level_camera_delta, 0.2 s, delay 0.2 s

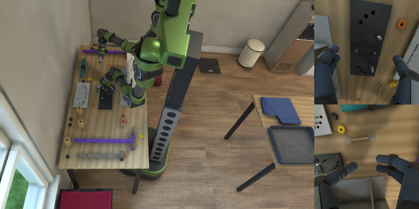R -251 1495 1457, -10 100 0, -2 0 100, 37, tips 0 -27 130, 12 26 131, -12 26 131. L -180 1563 1193, 0 100 -1, -100 0 -8, 122, tips 0 70 146, 12 -69 147, -12 -69 147. Base. Camera 2446, 12 81 58, 99 -15 0

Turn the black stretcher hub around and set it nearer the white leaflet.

R500500499500500500501t500500500i500500500m500500500 L501523511501503500501t500500500i500500500m500500500 B500500500
